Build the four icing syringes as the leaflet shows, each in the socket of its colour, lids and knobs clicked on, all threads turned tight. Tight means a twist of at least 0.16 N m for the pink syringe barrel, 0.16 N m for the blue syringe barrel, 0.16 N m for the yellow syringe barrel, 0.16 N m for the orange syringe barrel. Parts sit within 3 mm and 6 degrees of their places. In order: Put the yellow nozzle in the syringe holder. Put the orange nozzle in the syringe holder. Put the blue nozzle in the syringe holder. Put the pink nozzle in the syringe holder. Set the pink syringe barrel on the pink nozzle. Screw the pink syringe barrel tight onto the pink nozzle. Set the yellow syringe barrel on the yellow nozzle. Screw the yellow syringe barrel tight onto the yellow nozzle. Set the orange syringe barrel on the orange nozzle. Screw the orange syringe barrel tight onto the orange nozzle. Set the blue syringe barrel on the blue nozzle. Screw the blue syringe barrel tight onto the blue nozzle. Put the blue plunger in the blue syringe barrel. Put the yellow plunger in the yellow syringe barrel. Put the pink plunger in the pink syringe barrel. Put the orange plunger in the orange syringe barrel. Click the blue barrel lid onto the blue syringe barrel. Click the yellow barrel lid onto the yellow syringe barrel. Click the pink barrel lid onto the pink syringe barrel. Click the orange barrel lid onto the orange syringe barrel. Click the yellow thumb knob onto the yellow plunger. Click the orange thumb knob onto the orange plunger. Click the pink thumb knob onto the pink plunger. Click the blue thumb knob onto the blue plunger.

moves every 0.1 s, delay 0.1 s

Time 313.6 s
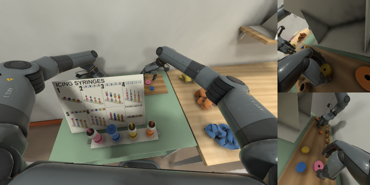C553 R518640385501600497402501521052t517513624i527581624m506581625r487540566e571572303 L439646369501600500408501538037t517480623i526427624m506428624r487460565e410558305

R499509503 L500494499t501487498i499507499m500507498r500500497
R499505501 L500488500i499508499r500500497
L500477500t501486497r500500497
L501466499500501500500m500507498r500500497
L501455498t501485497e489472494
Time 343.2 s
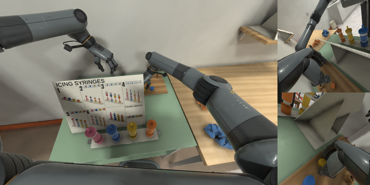C553 R509646366501600499411500454029t517524623i526570625m506568625r487540567e562573305 L458602363500600499401500512039t517481624i526426625m506426624r487460567e396532292

R500500500500501500500t500503500i500495500m500494499 L507554528501485500500e513523518
Rt500503500i500495500m500495500 L506555526501486500500e514525516
Rt500499500i500495500m500501500 L506555523501488500500e516527516
Ri500495500m500501500 L504549517501491500500e514525512
Rt500504499i500499499m500497499 L503541512502493500500e511521510
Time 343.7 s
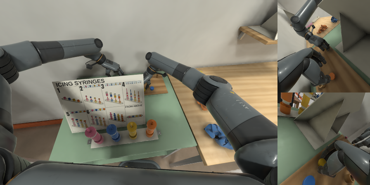C553 R509646366501600499411500455026t517523624i525564625m506566625r487540567e562573304 L461628374501600499400500491039t517481624i526426625m506426624r487460567e405546302

Rt501513497i500497498m500493498r500500497 L502530506e507515506
R500499500t501514497 L501520502501498500500
R500494499t501513497i500495499m500494498r500500497 L500512500
R500486499t501513497i499494499m500493498r500500497 L500506500
R500475499r500500497
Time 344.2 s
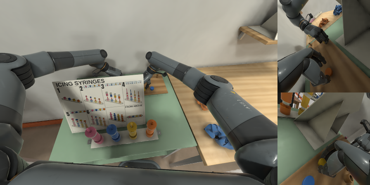C553 R509644366501600499411500455022t517526623i525565624m506564625r487540563e564572304 L461638376501600500401501487039t517481624i526426625m506426624r487460567e407552303

R500464499t501514497i499493498m500493497r500500497
R500453498r500500497
R500444497500499500500m500493497e517474502
R499439494t501516496m500492497r500501497e515472503
R498438492499499500500t501518495i499492498m500491497e512473501
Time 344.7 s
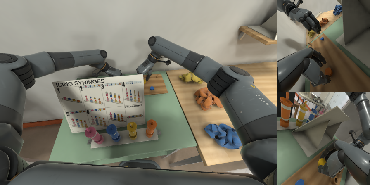C553 R509617365501600500411501454022t517526623i525564624m506564624r487541559e573561305 L461638376501600500401501487039t517481624i526426625m506426624r487460567e407552303

R498438489499499500500t501519494i499491497m500491496e511474500
R497439485499498500500r500501499e510473499
R496442479499497500500t502518495
R494445473499496500500r500501499
R493453465499495500500
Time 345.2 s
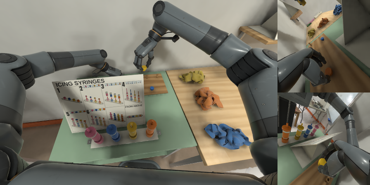C553 R507585356501600499413501450021t517526623i525564624m506564624r487542557e580547304 L461638376501600500401501487039t517481624i526426625m506426624r487460567e407552303

R491463458500495500500e516485493
R490478450500494500500e519491491
R489493444499493500500e519497490
R488507442499492500500e518503490
R487515442499492500500e513506493
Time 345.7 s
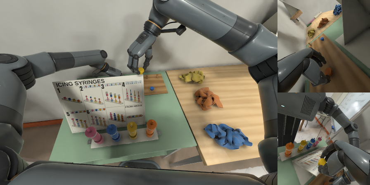C553 R501575328502600500420502440021t517526623i525564624m506564624r486542556e590543299 L461638376501600500401501487039t517481624i526426625m506426624r487460567e407552304

R488521442499493501500e513509493 L500500500
R488523443499493501500e509508495
R488523444499493500500
R489524448499493500500
R491522457499494501500
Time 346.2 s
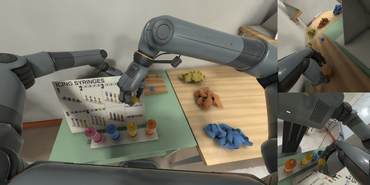C553 R495587298502600500429501430021t517526623i525564624m506564624r486542556e593547297 L461638376501600500401501487039t517481624i526426625m506426624r487460567e407552304

R494521467499496501500
R496518480499498500500
R498514491
R499510497
R500506500
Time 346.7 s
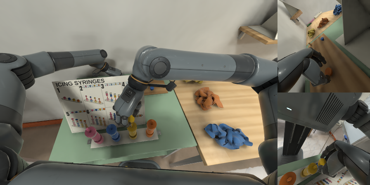C553 R493596288502600499431500427021t517526623i525564624m506564624r486542556e593552297 L461638376501600500401501487039t517481624i526426625m506426624r487460567e407552303

hold
hold
hold
R500504500
R500509500500500499500e500499501
R500512500
